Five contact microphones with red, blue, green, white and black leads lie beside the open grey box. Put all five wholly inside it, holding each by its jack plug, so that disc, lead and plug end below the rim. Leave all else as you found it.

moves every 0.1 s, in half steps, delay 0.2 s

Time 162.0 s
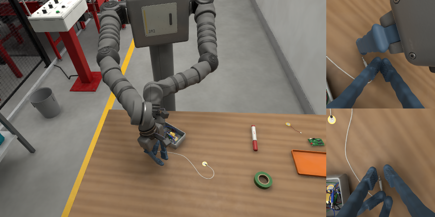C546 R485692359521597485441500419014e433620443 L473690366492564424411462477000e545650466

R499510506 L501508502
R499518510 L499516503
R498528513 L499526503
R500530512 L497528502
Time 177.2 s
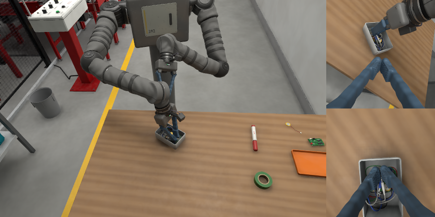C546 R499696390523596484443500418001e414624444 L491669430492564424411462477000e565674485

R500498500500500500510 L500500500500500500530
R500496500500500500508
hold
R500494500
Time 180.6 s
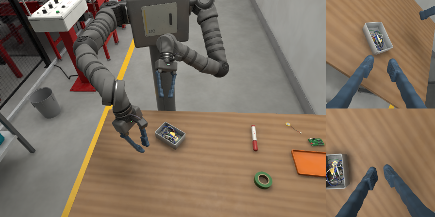C546 R468667360523596484443500418014e413607444 L491669430492564424411462477030e565674485

done
